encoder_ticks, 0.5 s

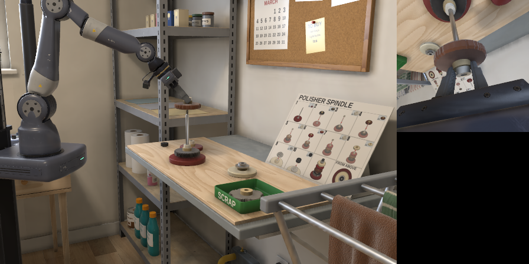R joints -17 20 93 0 27 -1, 579 157 1091, 62 19 -76, -29 96 0, 32. Torso joints 511. Base. Camera 950 -1282 1277, -22 95 -21, 97 22 0
1857,2277,3101,2053,2350,2041,32,511,0,0,2048

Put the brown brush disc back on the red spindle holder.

1857,2316,3145,2054,2267,2040,24,511,0,0,2048
